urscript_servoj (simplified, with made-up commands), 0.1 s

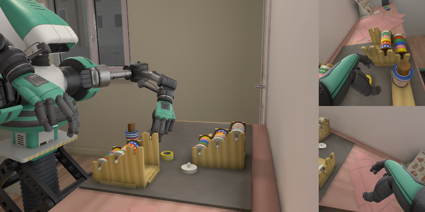R joints 104 95 -68 132 -90 77 -133, 411 -298 1090, 1 17 -98, 100 -7 0, 65, tips 15 7 124, 23 87 125, 6 87 125, -10 40 66, -22 39 59. L joints 102 63 -97 111 115 -53 -13, 446 121 942, -26 -16 -95, -54 84 1, 64, tips 15 -7 124, 24 -86 125, 6 -86 125, -10 -40 66, -21 -39 60. Torso joints 226. Base. Camera 878 -763 1260, -41 89 -20, 91 41 -4
right: servoj([1.8121, 1.6563, -1.1809, 2.3027, -1.5769, 1.3513, -2.3293])
right: rq_move(83)
right: set_thumb([0.015, 0.007, 0.124])
right: set_index([0.023, 0.087, 0.125])
right: set_middle([0.006, 0.087, 0.125])
right: set_ring([-0.010, 0.040, 0.066])
right: set_little([-0.022, 0.039, 0.059])
left: servoj([1.7717, 1.1041, -1.6881, 1.9335, 2.0109, -0.9293, -0.2245])
left: rq_move(84)
left: set_thumb([0.015, -0.007, 0.124])
left: set_index([0.024, -0.086, 0.125])
left: set_middle([0.006, -0.086, 0.125])
left: set_ring([-0.010, -0.040, 0.066])
left: set_little([-0.021, -0.039, 0.060])
set_torso([0.226])
set_base([0.000, 0.000, 0.0000])

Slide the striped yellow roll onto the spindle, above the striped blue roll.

right: set_ring([-0.010, 0.040, 0.065])
right: set_little([-0.021, 0.040, 0.059])
left: servoj([1.7104, 1.0215, -1.6694, 1.7621, 2.0425, -0.9380, -0.3348])
left: rq_move(83)
left: set_index([0.024, -0.087, 0.126])
left: set_middle([0.006, -0.087, 0.125])
left: set_ring([-0.010, -0.040, 0.065])
set_base([0.000, 0.000, -0.0001])
